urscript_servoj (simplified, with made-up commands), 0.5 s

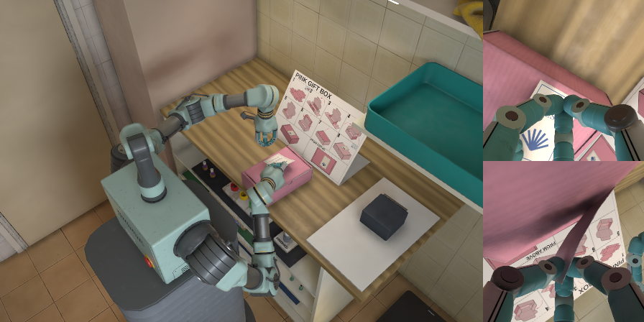R joints 22 5 -44 113 15 -72 18, 551 68 923, 82 43 -38, 10 55 83, 0, tips 0 -7 147, 5 4 146, -6 4 146. L joints 73 27 -63 81 122 -134 -24, 572 179 954, -1 0 -100, 53 85 -1, 0, tips 0 8 147, 7 -4 147, -6 -3 148. Torso joints 387. Base. Camera -193 -695 2191, 39 53 -76, 77 -63 -5
right: servoj([0.3899, 0.0803, -0.7615, 1.9688, 0.2649, -1.2642, 0.3204])
right: rq_move(255)
right: set_thumb([0.000, -0.007, 0.147])
right: set_index([0.005, 0.004, 0.146])
right: set_middle([-0.006, 0.004, 0.146])
left: servoj([1.2765, 0.4745, -1.0976, 1.4179, 2.1234, -2.3452, -0.4184])
left: rq_move(255)
left: set_thumb([0.000, 0.008, 0.147])
left: set_index([0.007, -0.004, 0.147])
left: set_middle([-0.006, -0.003, 0.148])
set_torso([0.387])
set_base([0.000, 0.000, 0.0000])

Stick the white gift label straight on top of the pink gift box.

right: servoj([0.3769, 0.1043, -0.7639, 1.9633, 0.2541, -1.2323, 0.3130])
right: rq_move(233)
right: set_thumb([0.000, 0.010, 0.136])
right: set_index([-0.016, -0.008, 0.131])
right: set_middle([0.013, -0.008, 0.132])
left: servoj([1.2739, 0.4093, -1.1065, 1.3848, 2.0865, -2.3268, -0.4015])
left: set_thumb([0.000, 0.004, 0.145])
left: set_index([0.001, 0.000, 0.144])
left: set_middle([0.000, 0.000, 0.144])
set_base([0.000, 0.000, 0.0001])
